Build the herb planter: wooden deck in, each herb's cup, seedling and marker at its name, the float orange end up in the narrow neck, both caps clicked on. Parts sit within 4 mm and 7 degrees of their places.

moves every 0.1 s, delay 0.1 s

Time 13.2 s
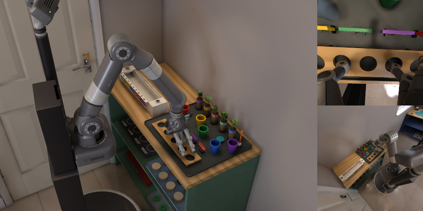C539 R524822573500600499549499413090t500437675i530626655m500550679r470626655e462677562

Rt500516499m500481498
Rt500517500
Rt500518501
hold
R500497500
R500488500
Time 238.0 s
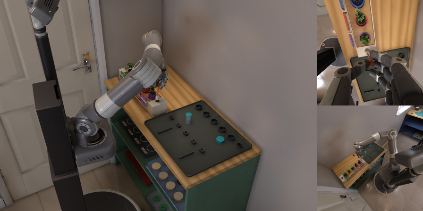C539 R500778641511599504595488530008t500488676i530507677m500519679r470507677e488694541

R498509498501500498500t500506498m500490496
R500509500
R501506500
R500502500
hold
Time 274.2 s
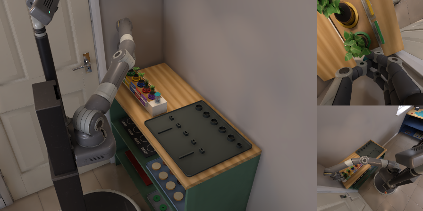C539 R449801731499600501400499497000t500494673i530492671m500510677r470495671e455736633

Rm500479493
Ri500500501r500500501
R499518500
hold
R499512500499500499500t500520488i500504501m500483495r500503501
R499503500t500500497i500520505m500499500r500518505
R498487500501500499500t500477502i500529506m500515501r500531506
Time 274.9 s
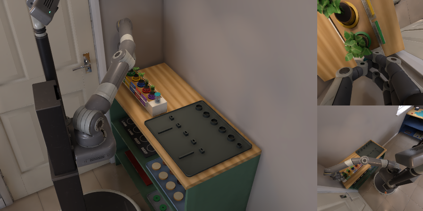C539 R449801732500600501400500497000t500495673i530493671m500511677r470496672e455736633

R498466499502500499500t500473503i500533505m500523501r500535505e499484495
R499451496503500499500t500471503i500523503m500522501r500526502e498478494
R497452493i500519502e498477491
R489462486r500506500e503474487
R479474475498500501500t500496500i500507500e510474483
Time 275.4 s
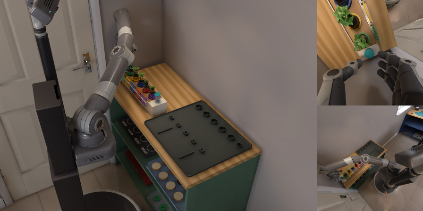C539 R447782730501600504400501497046t500465676i530531678m500535678r470534678e454727630

R477483471497500501500e511478484
R482490476497500500500e508485488
R488496486
R495499494498501501500
hold
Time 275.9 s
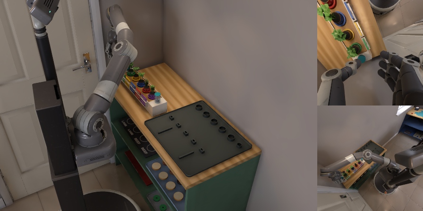C539 R438775718501600501400501497050t500463676i530536678m500536678r470535678e459716622

hold
hold
hold
hold
hold
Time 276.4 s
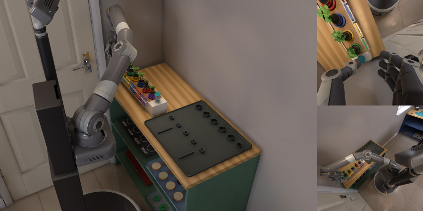C539 R438775718500600500400500498050t500463676i530536678m500536678r470535678e459716622

hold
hold
hold
hold
hold
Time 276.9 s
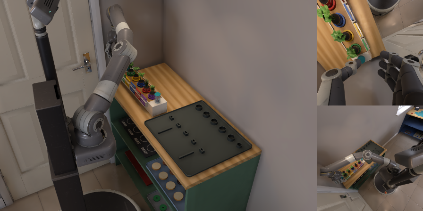C539 R438775718500600500400500498050t500463676i530536678m500536678r470535678e459716622

done
